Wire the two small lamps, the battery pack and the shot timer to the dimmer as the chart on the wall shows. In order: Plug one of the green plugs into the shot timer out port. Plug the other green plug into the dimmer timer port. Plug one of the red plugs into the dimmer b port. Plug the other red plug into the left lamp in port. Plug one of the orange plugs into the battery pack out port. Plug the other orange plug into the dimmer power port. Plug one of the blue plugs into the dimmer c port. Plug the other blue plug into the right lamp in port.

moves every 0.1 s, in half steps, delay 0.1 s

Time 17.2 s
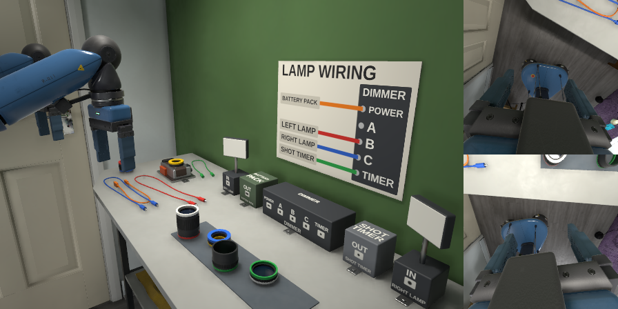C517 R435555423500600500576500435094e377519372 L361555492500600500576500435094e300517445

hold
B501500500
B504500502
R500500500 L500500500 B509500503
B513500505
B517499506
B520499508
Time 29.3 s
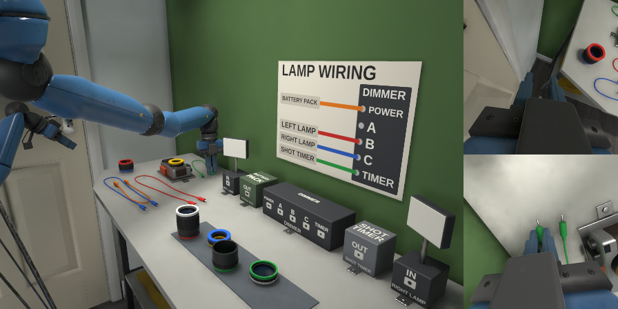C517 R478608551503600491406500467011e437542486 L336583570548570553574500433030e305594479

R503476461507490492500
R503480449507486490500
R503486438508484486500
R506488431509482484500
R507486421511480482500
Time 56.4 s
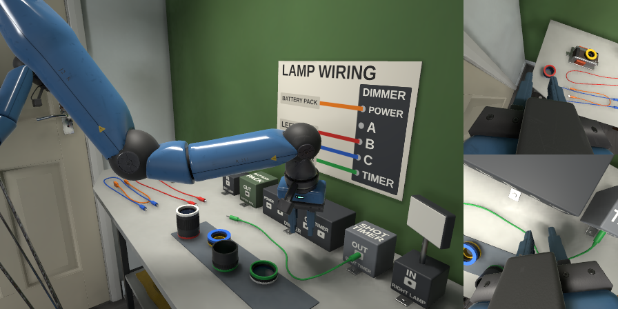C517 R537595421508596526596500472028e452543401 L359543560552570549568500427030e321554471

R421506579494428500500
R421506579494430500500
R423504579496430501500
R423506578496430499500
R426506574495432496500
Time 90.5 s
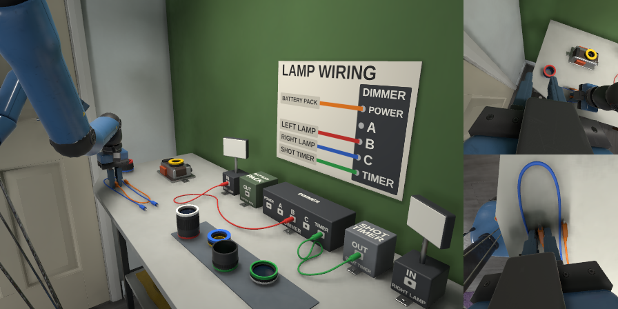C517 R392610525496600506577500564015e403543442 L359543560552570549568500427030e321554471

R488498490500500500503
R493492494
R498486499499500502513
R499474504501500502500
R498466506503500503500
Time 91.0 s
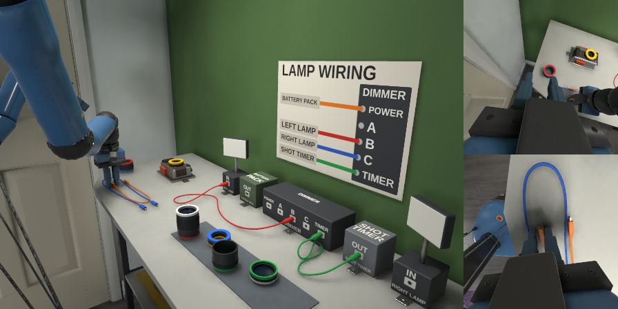C517 R390607523495600506577500564024e403544441 L359543560552570549568500427030e321554471

R498468508505500504500
R498476506505500504500
R497488503
hold
hold
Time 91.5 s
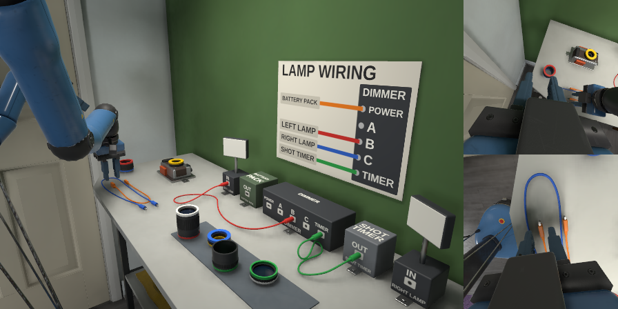C517 R390601525493599509577500564028e403545440 L359543559552570549568500427030e321554471

hold
R498500493488498505490
R496502486476498510500
R494504484467496513500
R493508481462494516500
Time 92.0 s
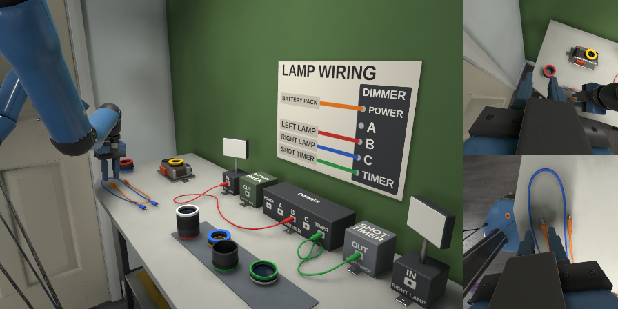C517 R389602523488599498576511564028e403543444 L359543559552570549568500427030e321554471

R496508486472496511500
R500506494486498504500
R499504496
hold
hold
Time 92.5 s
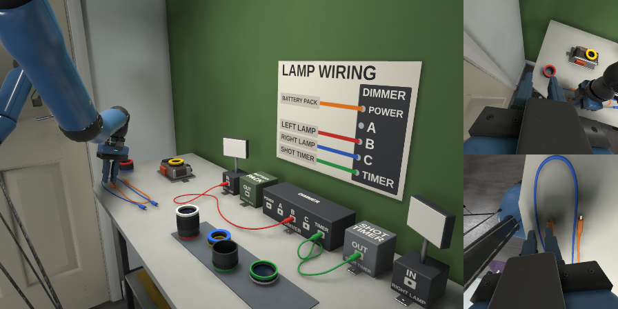C517 R388604520481596480573527563018e404537453 L359543560552570549568500427030e321554471

hold
R500506500
R501512502
R503508503
R505506506
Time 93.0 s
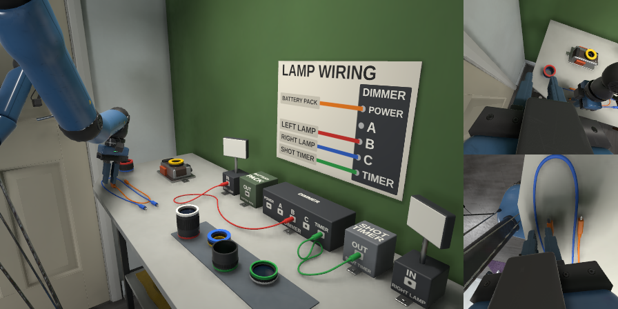C517 R388604521481596480573527563017e404536453 L359543559552570549568500427030e321554471

R507506506499500502500
R507506506500500500500
R505506506510500488500
R501508502519500476500
R498510499525500472500
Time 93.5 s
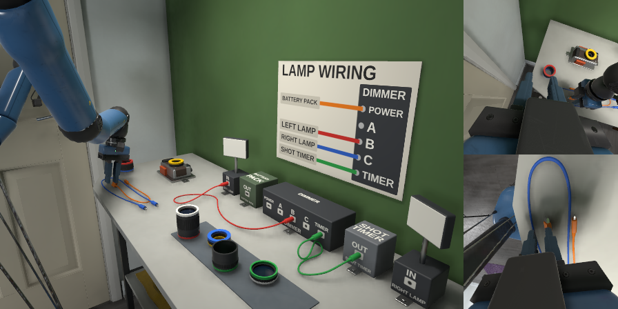C517 R390605522487598485574520564018e404537453 L359543560552570549568500427030e321554471

R498510499525500470500
R500510500525500472500
R501510502524500474500
R505508506522498475500
R508506507519498478500
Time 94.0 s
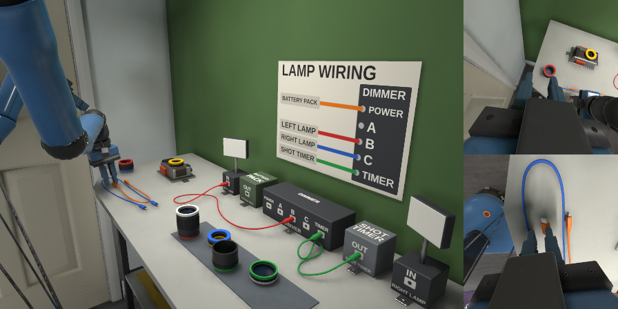C517 R390606522513599509575484564018e399544440 L359543559553570549568500427030e321554471

R508506507510500488500
R507506506503500497500
R508508507
R508508507
R508504507
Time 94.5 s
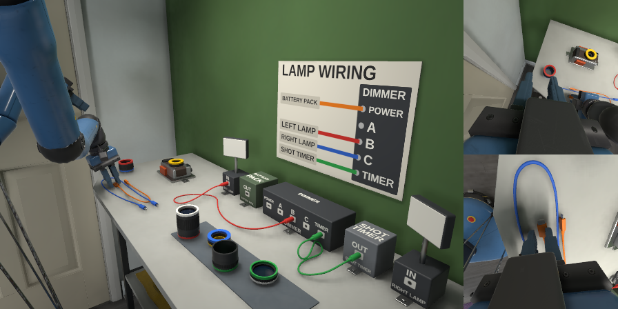C517 R393608524521597515573474564018e399545438 L359543560552570549568500427030e321554471

R510500509502500501500
R508500509508498507500
R505500506513496514500
R504502501502496521500
R502504501490498526500
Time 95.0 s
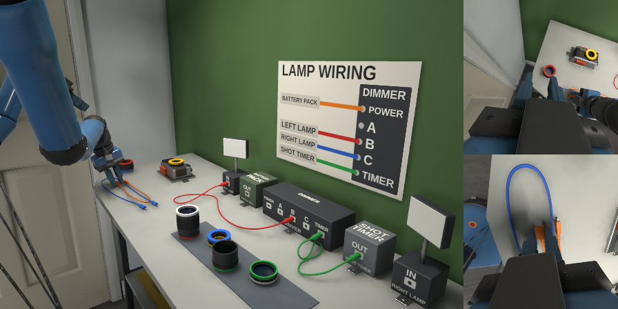C517 R394608526511597520574479564018e401547436 L359543559553570549568500427030e321554471

R502506501483498530500
R500506500483498528500
R500502500491500518500
hold
hold
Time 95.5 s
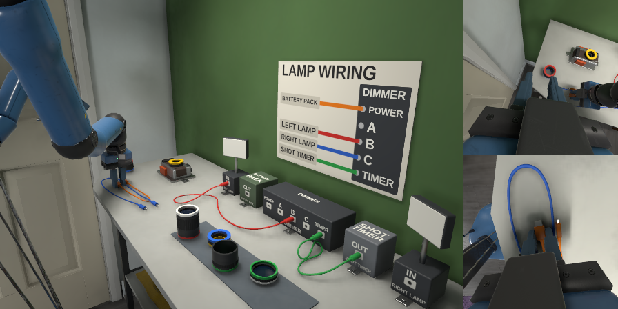C517 R395609526492599509576500566018e405544441 L359543560552570549568500427030e321554471

hold
hold
hold
R499500502500500500491
R500500500500500500491
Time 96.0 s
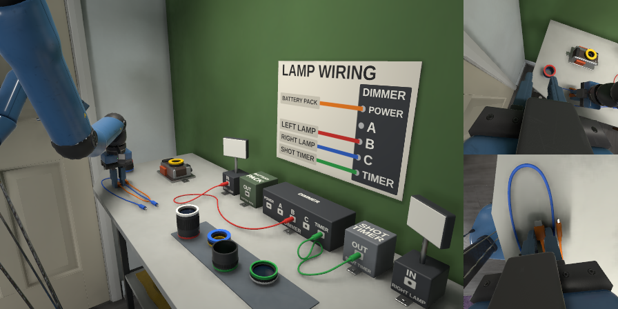C517 R395609526492599509575500566018e405544441 L359543560552570549568500427030e321554471

R500500500500500500491
hold
R500500500500500500492
R500500500500500500492
R500500500500500500492
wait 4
R501492498
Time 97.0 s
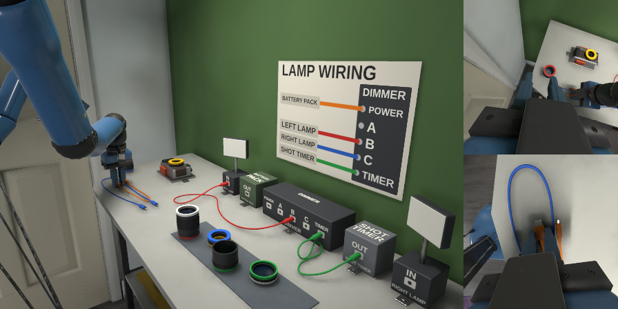C517 R395609526492599510575500566016e405544441 L359543560552570549568500427030e321554471

R501482496
R510470486500508500500
R521462471500516500500
R537462451500524500500
R553464434498534499500
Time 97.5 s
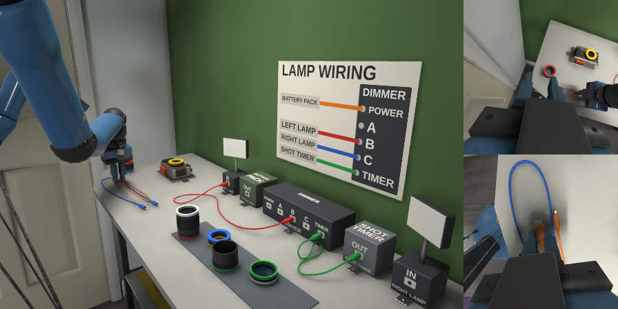C517 R397603523492599510579500561016e406546437 L359543560553570549568500427030e321554471

R560468422498540499500
R565470419500542500500
R571474423500544500500
R575478428500544500500
R585486437498544499500
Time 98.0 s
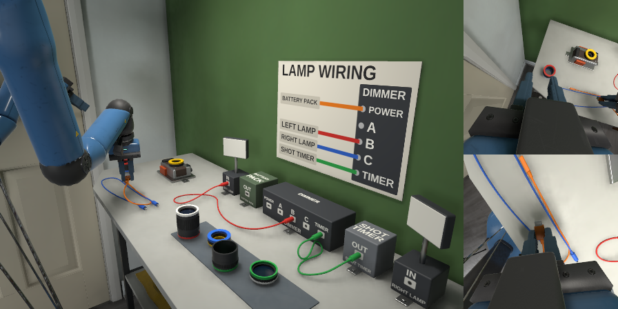C517 R413594503496599513596500528016e409553417 L359543559553570549568500427030e321554471

R595494446498544499500
R601500453500544500500
R603502453500544500500
R603500455499544498500
R603500455499544498500
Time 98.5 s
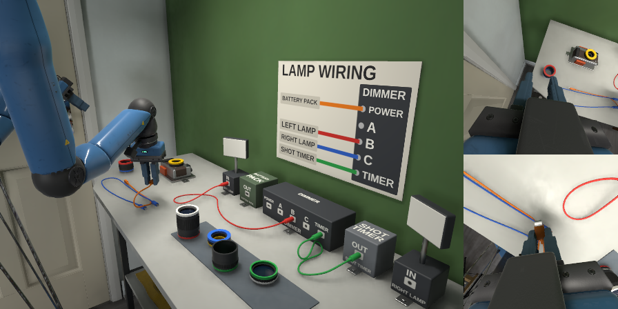C517 R438593488501599514599501488016e411554407 L359543560553570549568500427030e321554471

R603500455500544500500
R604502458500544500500
R605508468499544498500
R606512479499544498500
R609516492501544498500
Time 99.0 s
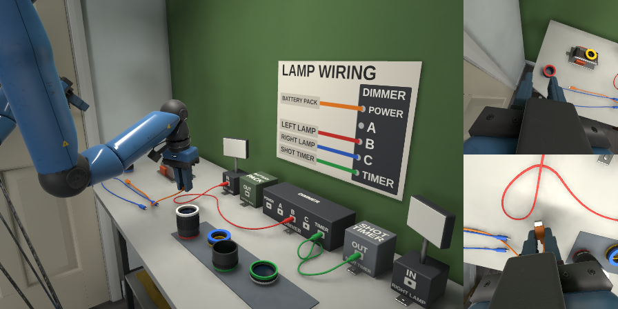C517 R469594476507599511584501445016e417554410 L359543559553570549568500427030e321554471

R609522505501544498500
R603524511501540498500
R592522512501532498500
R573520515501522498500
R553516518501512498500
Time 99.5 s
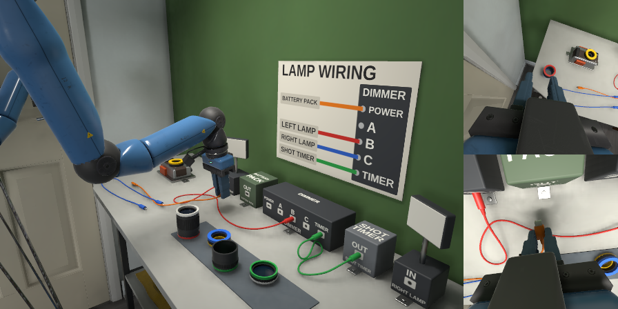C517 R494599477510599509561501421016e429550418 L359543560552570549568500427030e321554471

R533510516
R519504512500502500500
R508502507
hold
hold
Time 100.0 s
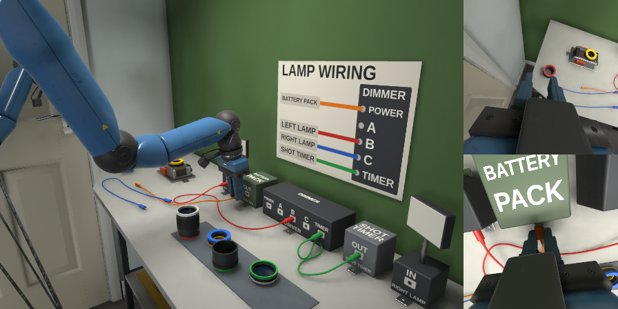C517 R502602480511599508556500417016e436547423 L359543560552570549568500427030e321554471

hold
hold
R502500501
R506500502
R509498505501500498500
R508498507
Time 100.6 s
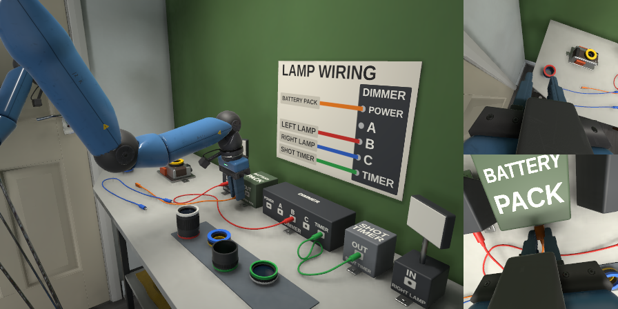C517 R503602481511599508556500417016e436547424 L359543560552570549568500427030e321554471

R508498507
R509498505
R509500505
R510500507
R512500508
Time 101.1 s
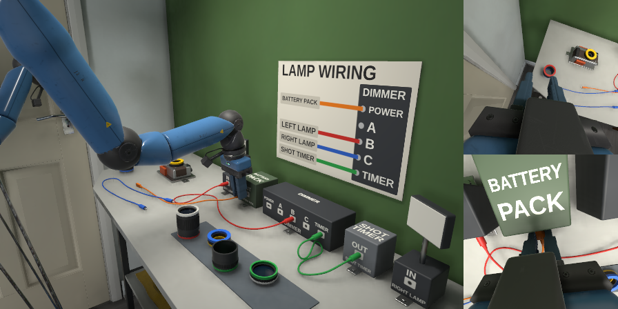C517 R504602482511599508556500417016e438546425 L359543559553570549568500427030e321554471

R514500510
R518500511
R519500512
R519500512
R519500512
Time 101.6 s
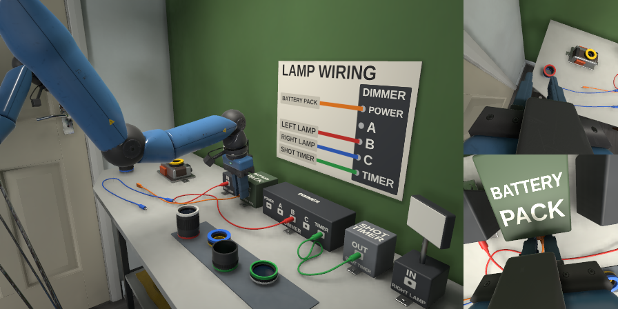C517 R506602482510599507556500417016e440544426 L359543559553570549568500427030e321554471

R521502514
hold
R519502512
R516502511
R510502507
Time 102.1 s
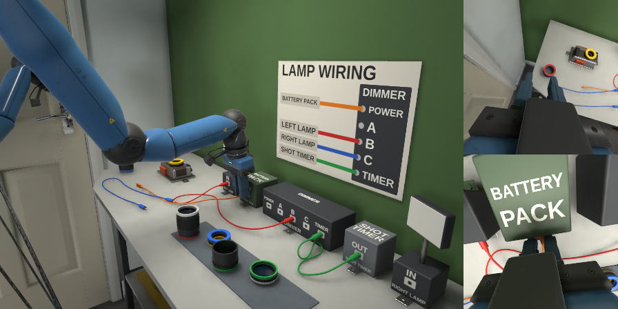C517 R506602483510599507556500417016e440544427 L359543559553569549568500427030e321554471

R507500504
R503500503
R500500500
R498500499
hold
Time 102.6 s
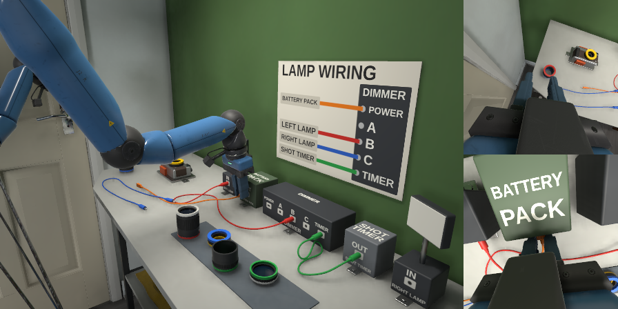C517 R506602483512599508556500417016e439545426 L360543560552570549568500427030e321554471

R498500499
hold
hold
R499500498499500502512
hold
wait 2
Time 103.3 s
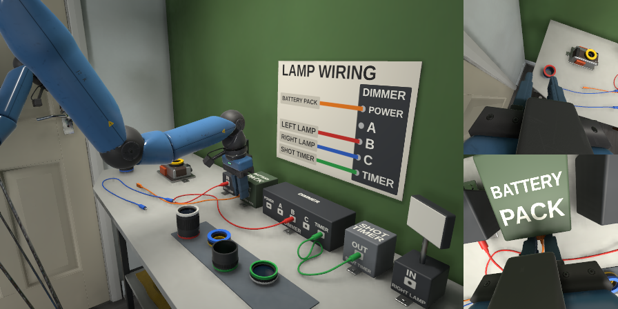C517 R506602482511599508556500417028e438545425 L359543560552570549568500427030e321554471

hold
hold
R498496499
R498490499
R494480500500498500500
R485472500500494500500
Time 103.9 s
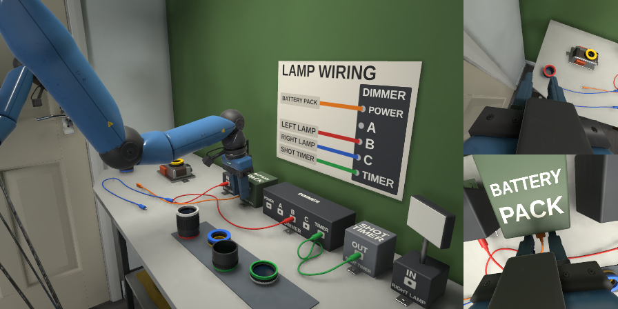C517 R505601482511599508556500417028e438545425 L359543560552570549568500427030e321554471

R469470506500488500500
R447478518500476500500
R426488533500464500500
R410498544500454500500
R400502550500448500500
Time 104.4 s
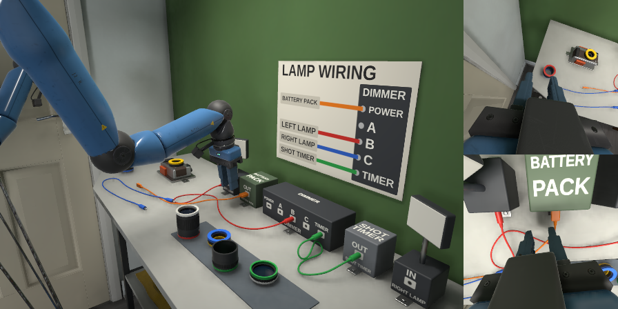C517 R494595486510599510570500429028e433548424 L359543559552570549568500427030e321554471

R396504551498446501500
R398504549499446502500
R398506549499446502500
R396506549500448500500
R396504549500448500500
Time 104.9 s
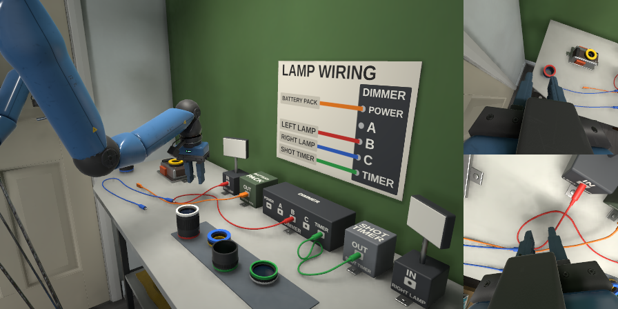C517 R466596500504599513596500472028e423550425 L359543560552570549568500427030e321554471

R398502549499446502500
R398502549499446502500
R399504547499448502500
R399504547500448500500
R401504548500448500500
